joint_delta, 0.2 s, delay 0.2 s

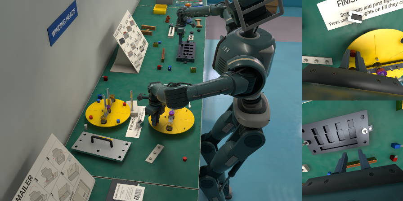R joints 99 85 -115 68 -83 75 -20, 364 -647 119, 1 0 -100, -3 100 0, 31. L joints 94 36 -120 105 -94 62 -139, 422 155 64, 0 0 -100, -47 -88 1, 16. Torso joints 429. Base. Camera 256 1382 1135, 12 -79 -60, -99 -15 0

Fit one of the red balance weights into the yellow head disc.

L498499499498498498500515 B500500500
